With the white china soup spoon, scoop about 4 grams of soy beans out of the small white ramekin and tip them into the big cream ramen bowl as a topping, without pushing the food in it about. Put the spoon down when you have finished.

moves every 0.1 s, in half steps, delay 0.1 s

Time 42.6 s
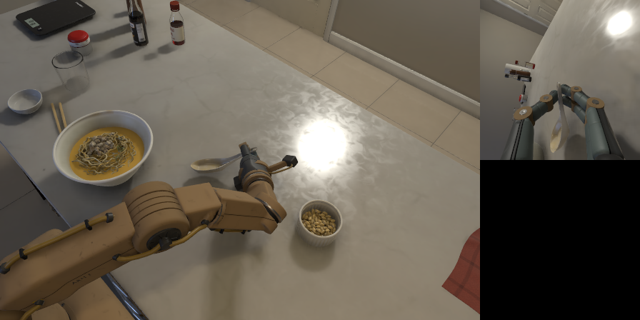C551 R509655384496539592546582467000t500493621i510506622m490507623e471602311

R538436459496518473500
R542444457495520472500
R542452457495518472500
R542458457495518472500
R542462457495520472500
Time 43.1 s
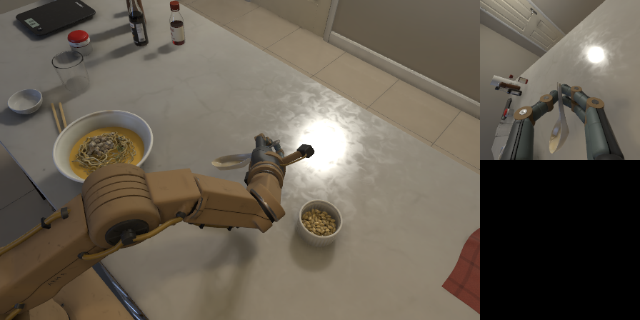C551 R520639372522540589560567455000t500493621i510506622m490507623e465588305

R542464457495520472500
R544466459495520472500
R544470459495520472500
R542472457495520472500
R542476457497520470500
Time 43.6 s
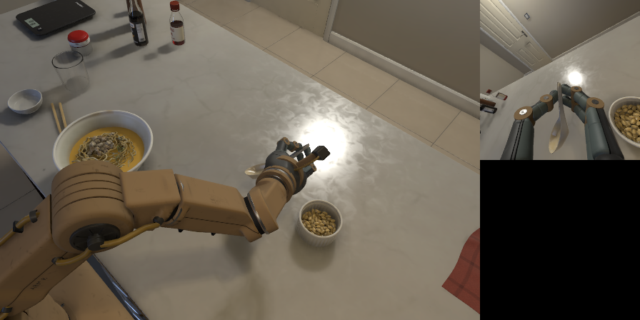C551 R531631361546536581565549442000t500493621i510506622m490507623e462583301

R544478459497520470500
R544480459495522472500
R542484457495522472500
R544488456495520472500
R544492459495520472500
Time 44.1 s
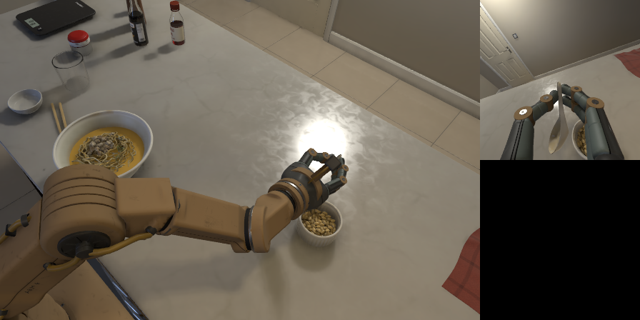C551 R544624348570522568563526426000t500493621i510506622m490507623e462582298

R541498464496518473500
R535506467496516476500
R526518472496514482500
R519526482499510487500
R509518492
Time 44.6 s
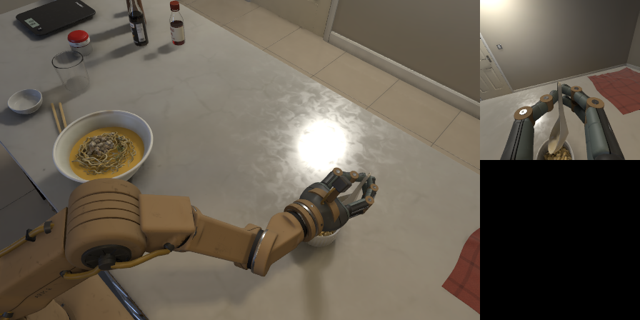C551 R553625339582508557556511418000t500493622i510506623m490507623e466587298

R503506497
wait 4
R501500501
hold
hold
R500500500
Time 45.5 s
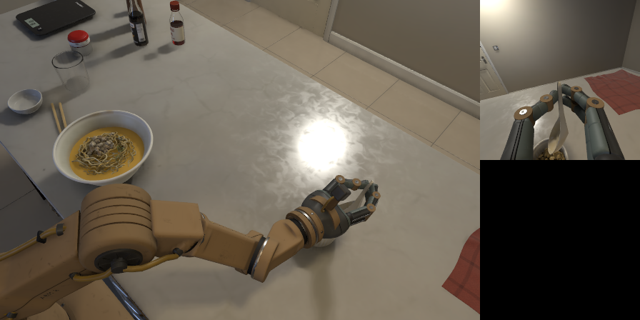C551 R554627338583506555554510417000t500493622i510506623m490507623e467589298

hold
R500502500499500499500
R494514503494496494500
R487526504492492491500
R484530501492490491500
R487530501494490494500
R493530501497494497500
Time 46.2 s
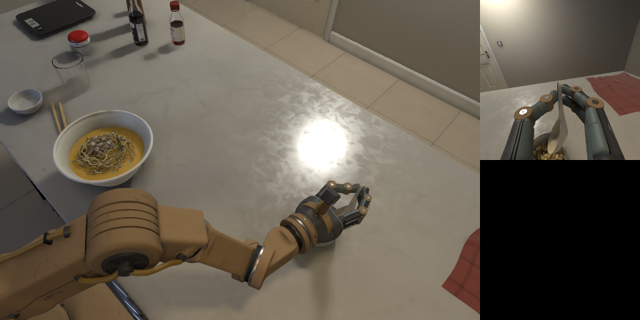C551 R551632339581504559559502419000t500493622i510506623m490507623e469591298

R496532501
R496528504
R497520506501500501500
R499514501504500507500i500488495
R501510499511500512500
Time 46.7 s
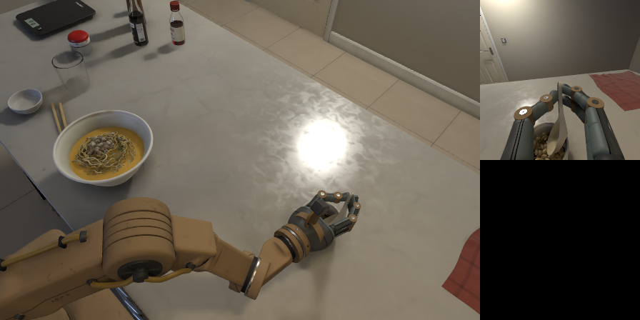C551 R549640340579504561561502421000t500493622i510506623m490507623e472596299

R506510494515500516500
R510512493518500519500
R509512495518500519500
R504510496517500517500
R504510496515500516500
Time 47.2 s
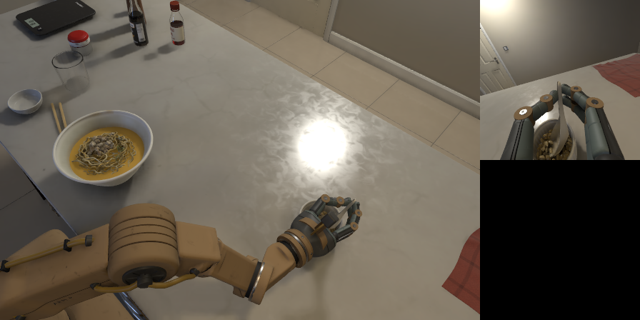C551 R551643339578507562559523423000t500493622i510506623m490507623e473597298

R507508493515500516500
R509502492512500513500
R510496490511500512500
R512492489511500512500
R513490488512502513500
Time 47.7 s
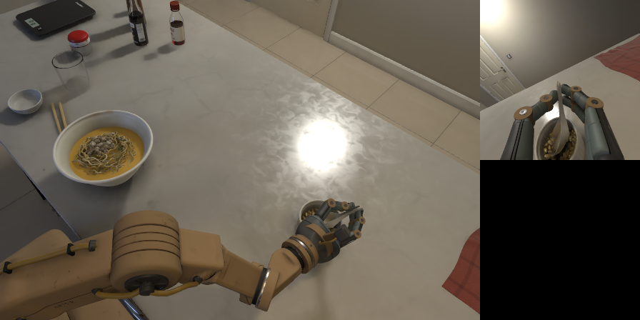C551 R553643336577510563555540427000t500493622i510506623m490507623e474598296

R516496485515500516500
R519502482519500517500
R520508481523500522500
R520512481525500526500
R520514481523502525500
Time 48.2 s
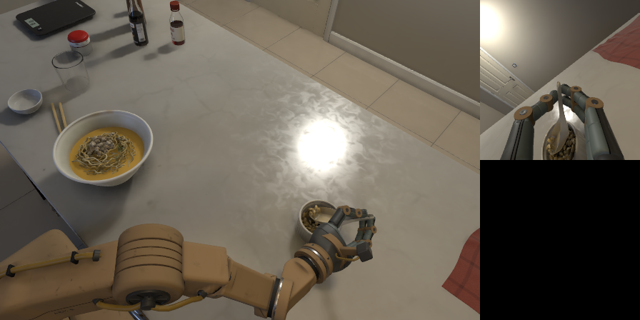C551 R557644332575511565546562436000t500493622i510506623m490507623e476602292

R519516482523502525500
R517518483523500525500
R517520483523500525500
R516522485523500525500
R512522486522500523500
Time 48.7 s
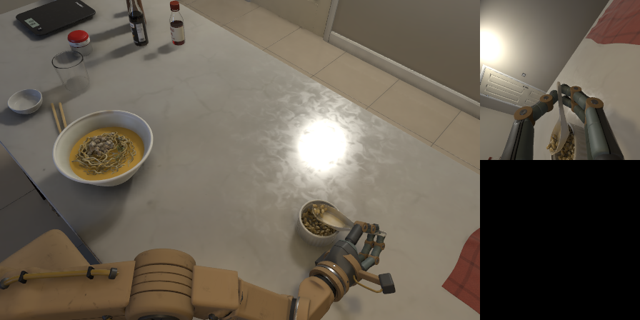C551 R562649327572514568528583453000t500493622i510506623m490507623e478610288

R507514493514502515500
R503504497
hold
hold
hold
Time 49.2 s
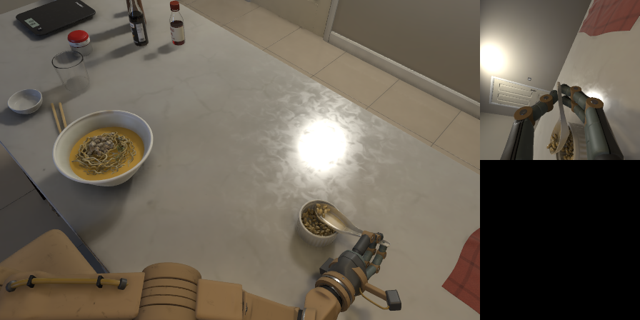C551 R563651326571514568521589460000t500493622i510506623m490507623e479613288

hold
R491482508500496500500
R481466518500492500500
R465462530500484500500
R449464543500478500500
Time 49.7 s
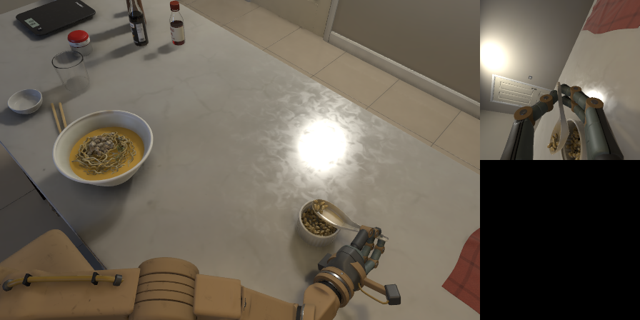C551 R561647328570514570522589460000t500493622i510506623m490507623e478609288

R439468552501476499500
R438472556501474499500
R436476558500470500500
R433480558500470500500
R433484558500470500500
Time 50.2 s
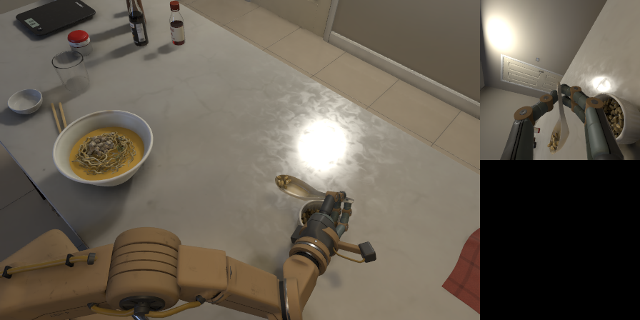C551 R545639342552514584530589466000t500493622i510505623m490507623e474598292

R433486558501470499500
R433486558501470499500
R433488558500472500500
R432490559500472500500
R432490559500470500500
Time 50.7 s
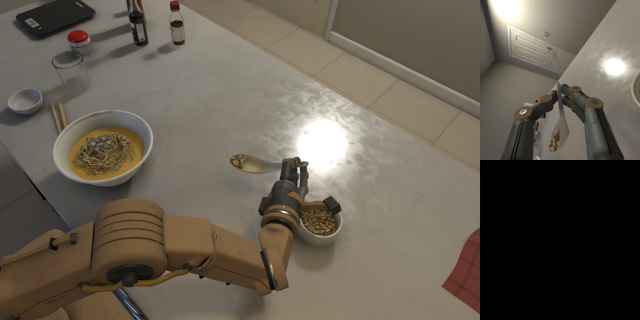C551 R524635359527514595539589476000t500493622i510505623m490507623e469591298

R433490558500470500500
R435492559501470499500
R435494559501470499500
R433494558500470500500
R433494558500472500500
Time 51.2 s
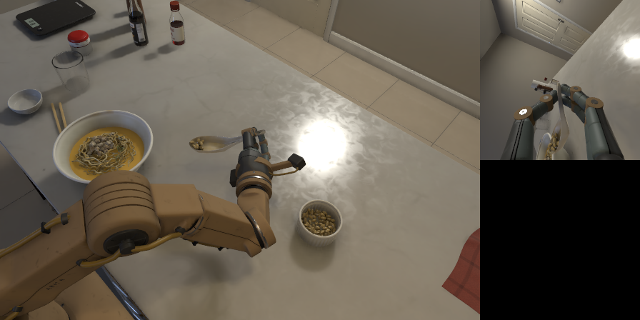C551 R507632374503514599545588486000t500493622i510505623m490507623e467590305

R433496560500472500500
R433498560500470500500
R433498558501470499500
R433498558501472499500
R435500559500472500500
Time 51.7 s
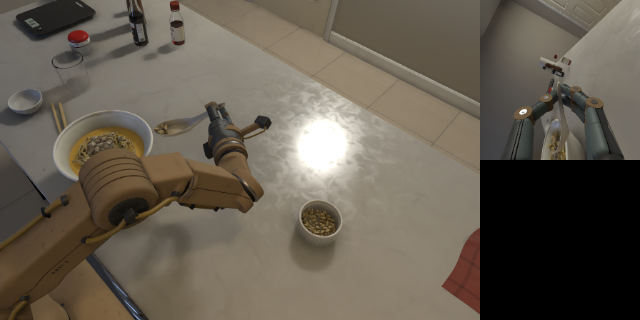C551 R488631391477514596547588499000t500493622i510505623m490507623e464592314

R435504559500472500500
R435504559500472500500
R438508554500474500500
R445512547500478500500
R458516537503482500500
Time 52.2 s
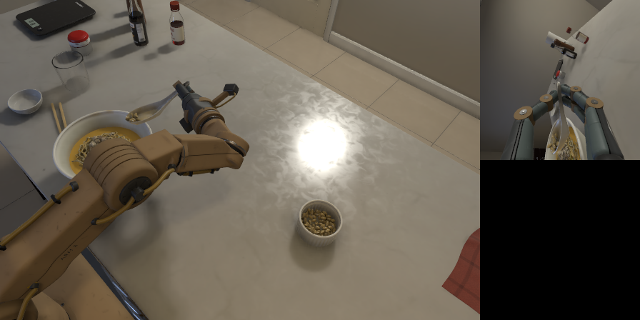C551 R469632407453514587547588510000t500493622i510505623m490507623e461600325

R470520526503486500500
R485512514
R497504503
hold
hold
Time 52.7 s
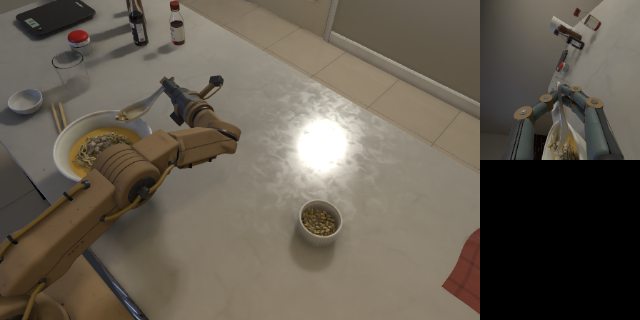C551 R462636413445514582545588516000t500493622i510505623m490507623e460609330

hold
hold
hold
R503498497
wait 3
R492486494506500489500
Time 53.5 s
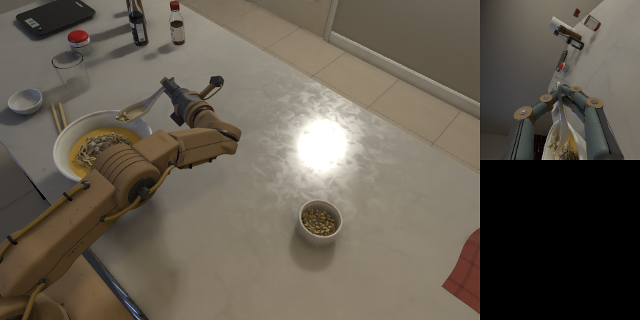C551 R462636413445514582545588516000t500493622i510505623m490507623e460609330

R482474487515500478500
R476470481519500474500
R475470480521498472500t500514493i500488494
R475470480522498471500
R475474480522498471500
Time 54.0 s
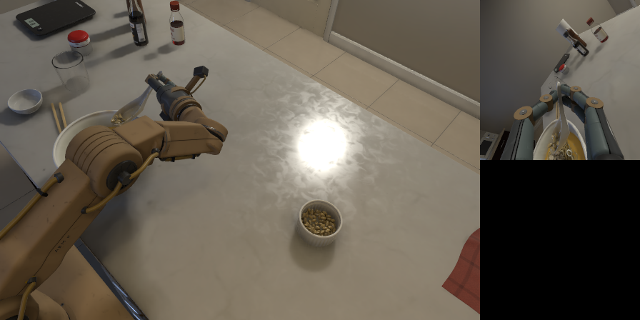C551 R456629410448513584563572528000t500493622i510505623m490507623e456597327

R474476478521498472500
R474478478521500472500
R471480478521500472500
R469482477521498472500
R469484477519498471500
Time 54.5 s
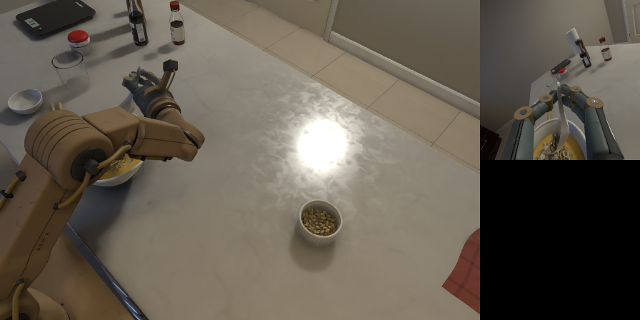C551 R448623404452510587580545539000t500492622i510505622m490507623e450585322

R472484477519498471500
R471484475521498472500
R469486477521498472500
R468488475522498471500
R468490475522498471500
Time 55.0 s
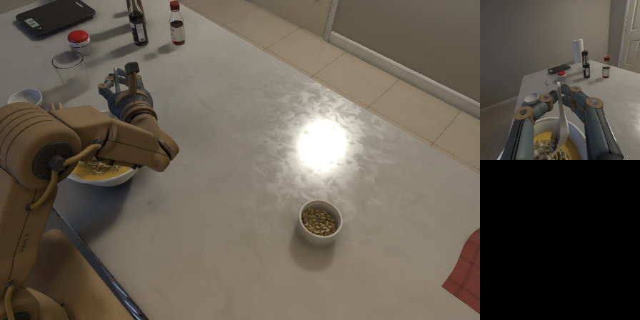C551 R438618397454506589589509546000t500492622i510505622m490507623e443577316

R468492475521498472500
R468494475521498472500
R468494475521498472500
R468498475521498472500
R471500478519498474500
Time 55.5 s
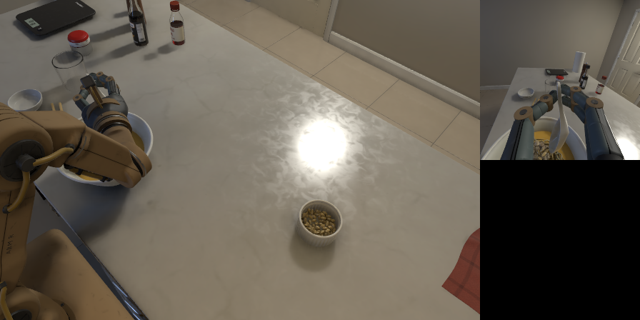C551 R430617391455502589587479545000t500492622i510505622m490507623e439574313

R476502481516498479500
R489502488509498489500
R499500496
hold
R503500500500500500500
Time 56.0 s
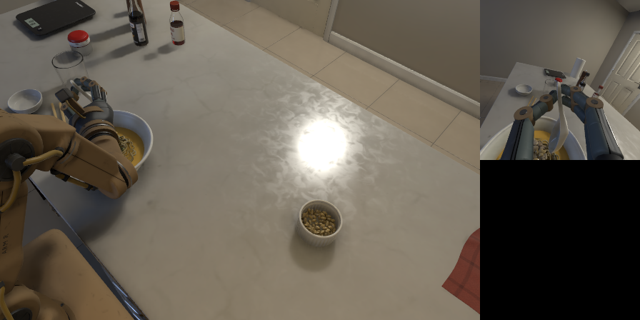C551 R425617387454499589583464543000t500492622i510505622m490506623e437572313

hold
hold
hold
hold
hold
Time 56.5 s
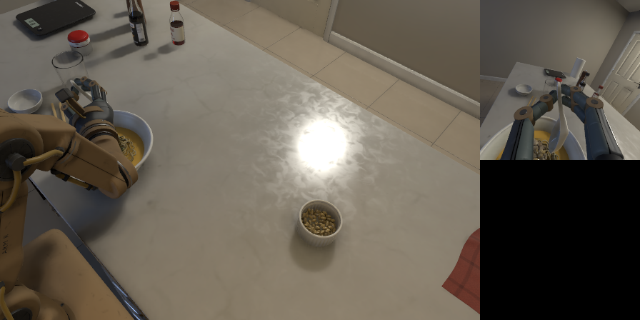C551 R425617388454499589583464543000t500492622i510505622m490506623e437573313

hold
hold
hold
hold
hold
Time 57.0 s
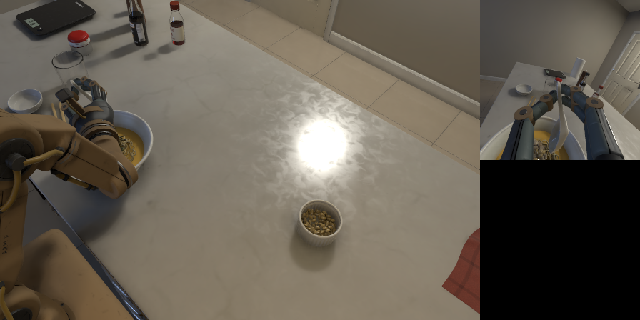C551 R425617388454499589583464543000t500492622i510505622m490506623e437573313

hold
hold
hold
hold
hold
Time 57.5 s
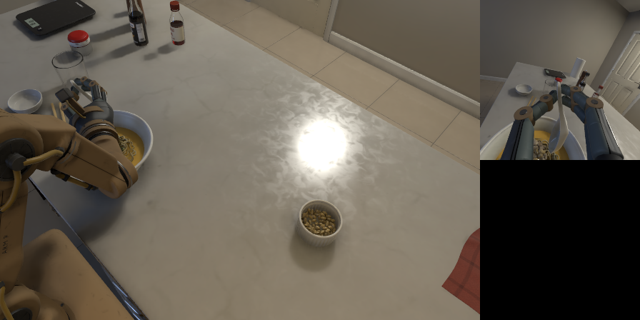C551 R425617388454499589583464543000t500492622i510505622m490506623e437573313

hold
hold
hold
hold
hold
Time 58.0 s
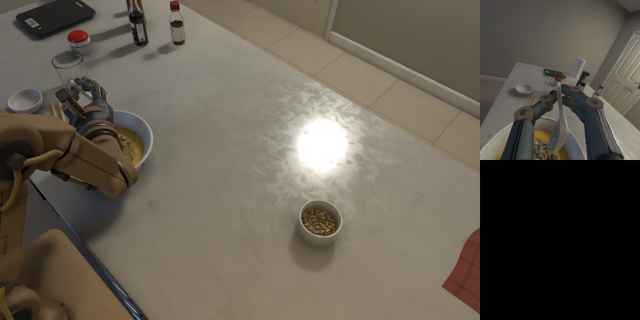C551 R425617388454499589583464543000t500492622i510505622m490506623e437573313

hold
hold
hold
hold
hold
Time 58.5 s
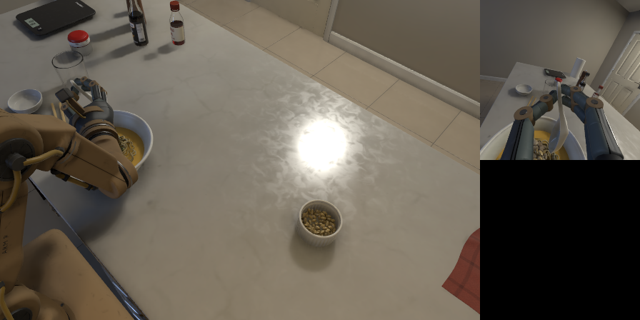C551 R425617388454499589583464543000t500492622i510505622m490506623e437573313

hold
hold
hold
hold
hold
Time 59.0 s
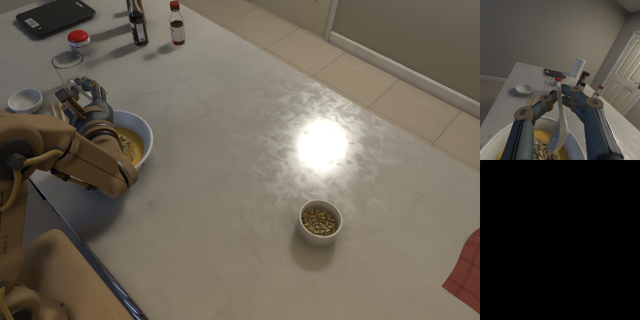C551 R425617388454499589583464543000t500492622i510505622m490506623e437573313

hold
hold
hold
hold
hold
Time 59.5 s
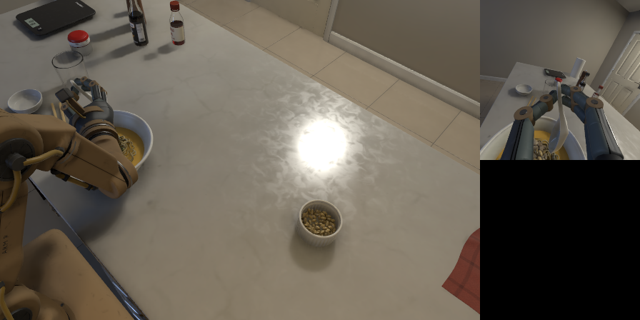C551 R425617388454499589583464543000t500492622i510505622m490506623e437573313

hold
hold
hold
hold
hold
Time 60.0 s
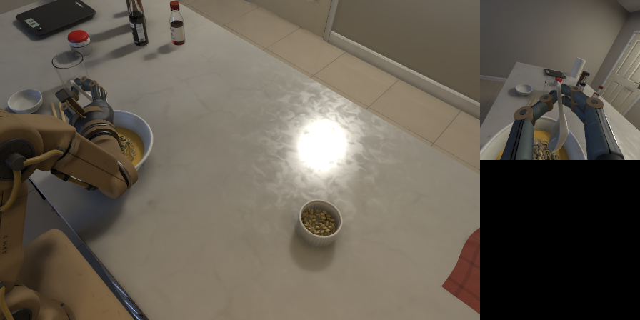C551 R425617388454499589583464543000t500492622i510505622m490506623e437573313

Rt500515492i500489494
hold
hold
hold
hold
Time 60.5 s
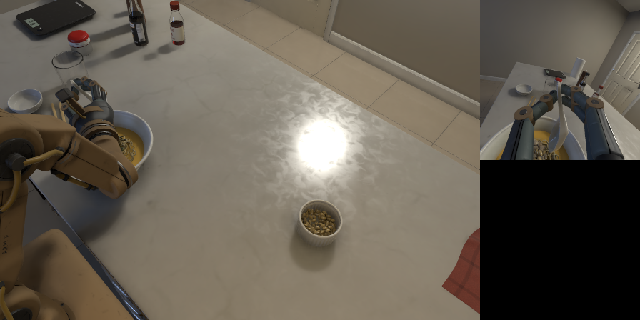C551 R425617388454499589583464543000t500492622i510505622m490506623e437573313

hold
hold
hold
hold
hold
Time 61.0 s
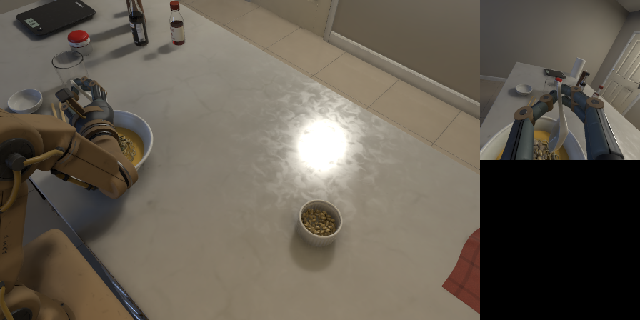C551 R425617388454499589583464543000t500492622i510505622m490506623e437573313

hold
hold
hold
hold
hold
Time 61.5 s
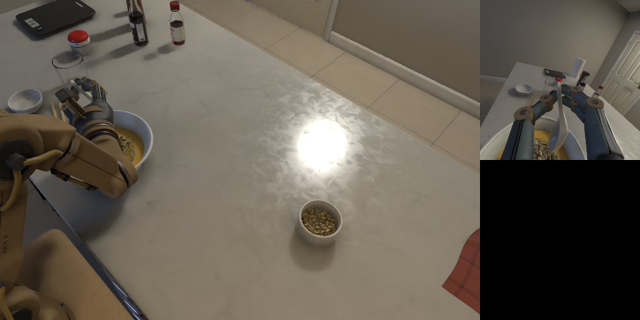C551 R425617388454499589583464543000t500492622i510505622m490506623e437573313

hold
hold
hold
hold
hold
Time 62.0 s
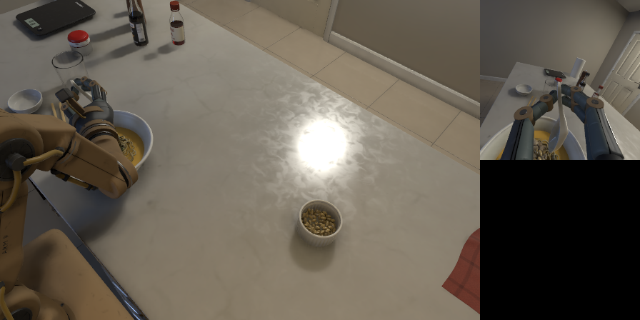C551 R425617388454499589583464543000t500492622i510505622m490506623e437573313

hold
hold
hold
hold
hold
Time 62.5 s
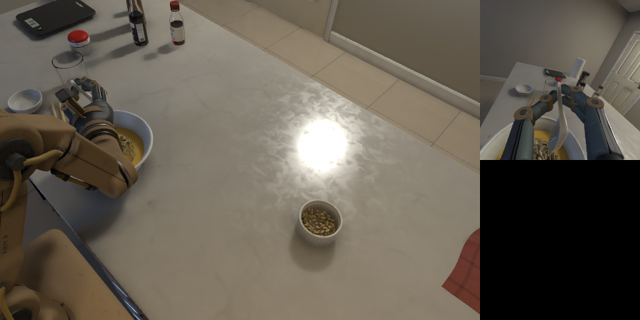C551 R425617388454499589583464543000t500492622i510505622m490506623e437573313

hold
hold
hold
hold
hold
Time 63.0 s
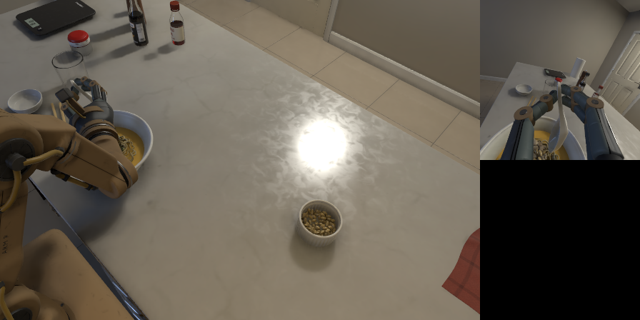C551 R425617388454499589583464543000t500492622i510505622m490506623e437573313

hold
R510472499498502504500
R520446498495504510500
R537448498491506517500
R554460499487510524500
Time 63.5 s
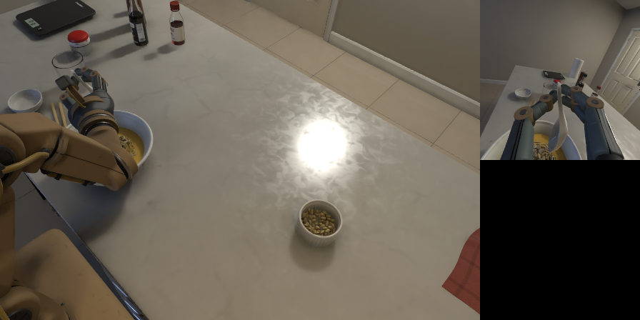C551 R430609387456500590586472542000t500492622i510505622m490506623e434569307

R561478497484512526500
R562492499484514529500
R561502500484514529500
R561508500485512528500
R561512497485512528500
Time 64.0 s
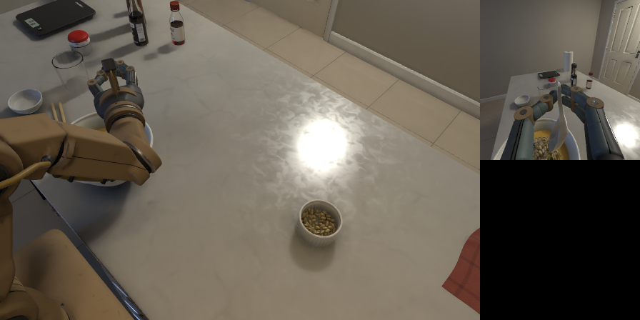C551 R446607387466504594594502534000t500492622i510505622m490506623e438570305

R561516497484514529500
R562520499482514528500
R562522499482512528500
R561526497482512528500
R559530499484514526500
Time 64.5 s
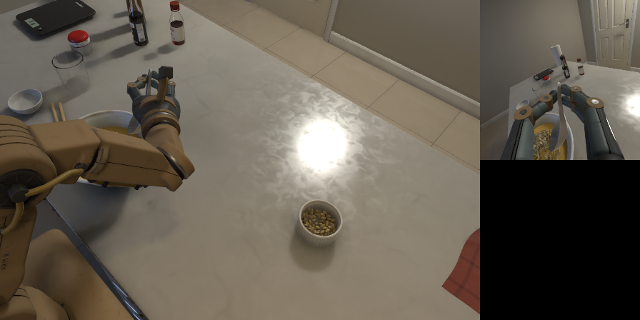C551 R463613387475511596592532521000t500492622i510505622m490506623e445573306

R561532500485514528500
R562534499484514529500
R561538497482514528500t500516491i500490495
R561540497482514528500
R562544499482512528500
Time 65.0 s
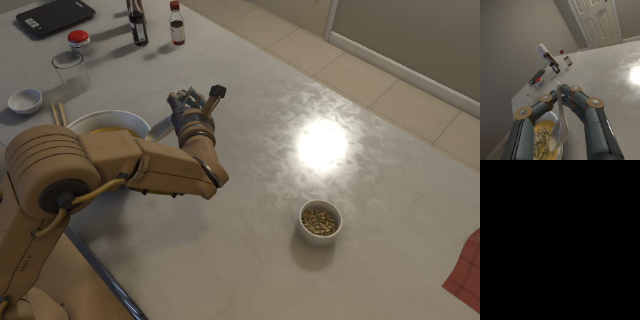C551 R478622387481520596583556505000t500493622i510505622m490507623e452578308

R562548499484512526500
R561552497484514526500
R559556499482514528500
R561564500482514528500
R561572500484514526500
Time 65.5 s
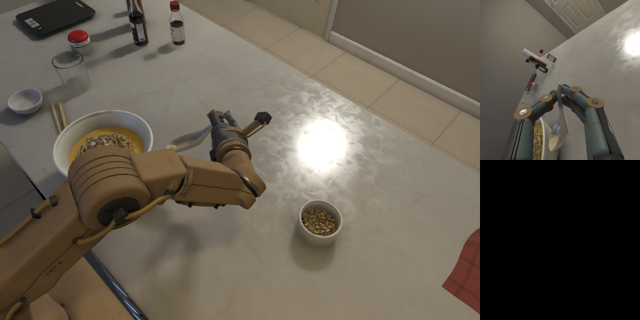C551 R495636386485530594564575486000t500493622i510506622m490507623e463589311

R554578499485512525500
R547580497487510521500
R533576499490508512500
R520568501496506507500
R510552499497502503500
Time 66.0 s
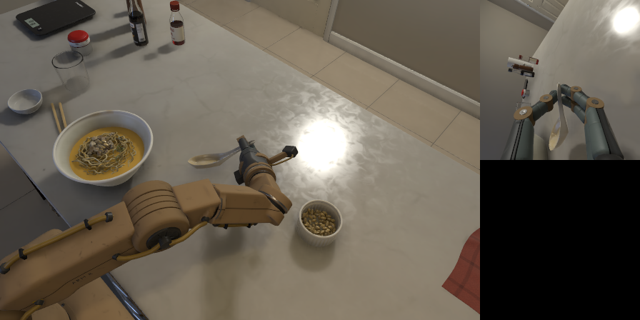C551 R506657386486538591547584472000t500493622i510505622m490507623e472608313

R504538499
R503524500
R501512499500502500500
hold
R500500500
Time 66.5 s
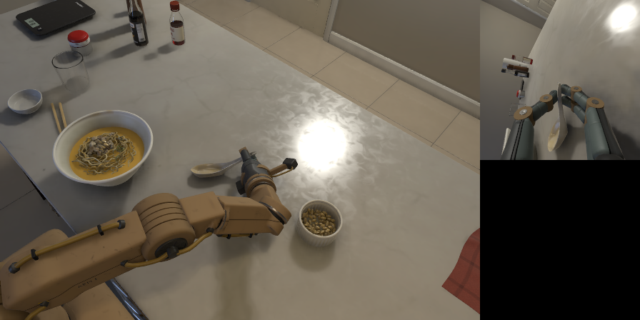C551 R507665386487539591546584471000t500493622i510506622m490507623e473616314

hold
hold
R501500499
hold
hold
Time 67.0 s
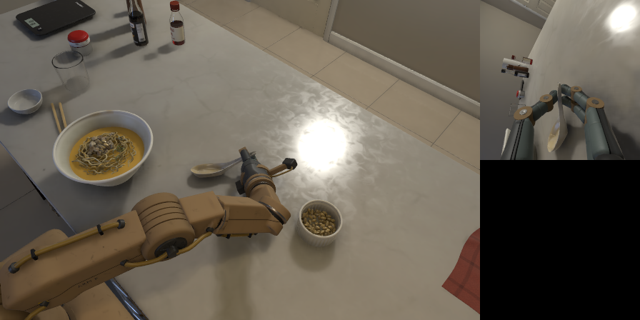C551 R507665386487539591546584471000t500493622i510506622m490507623e473616314

Rt500508497i500495498m500494498
Rt500499500i500499500m500499500
Ri500501500m500501500
Rt500499500i500502500m500502500
Rt500499499m500502499
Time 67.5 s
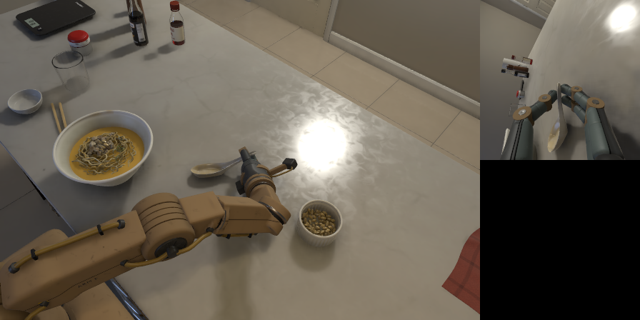C551 R507665386487539591546584471003t500490622i510507623m490508623e473616314

Rt500498500i500503500m500503500
Rt500492500i500507500m500507500
Rt500493500i500507500
hold
Rt500498500
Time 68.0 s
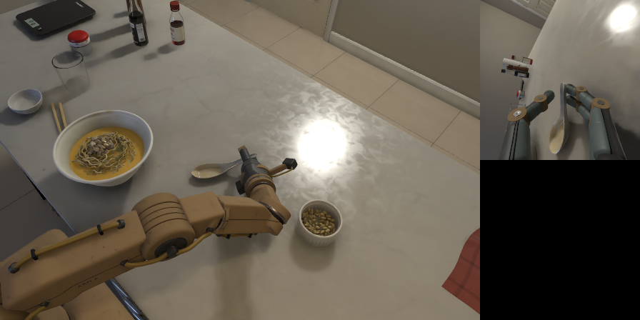C551 R507665386487539591546584471016t500484622i510514623m490514623e473616314

Ri500502500
hold
R502498496
R502496490
R502494484
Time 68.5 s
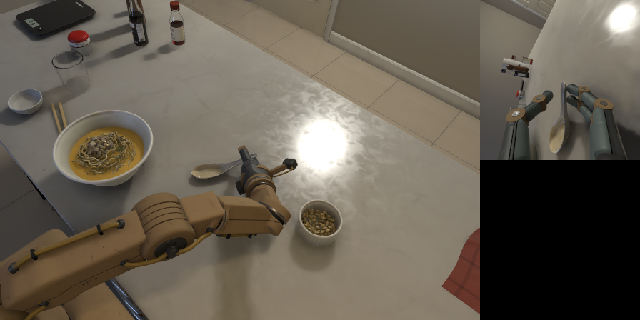C551 R507665385487539591546584471019t500483622i510516623m490516623e473615313

R505490479
R505490473
R505488470
R503490475
R502494487
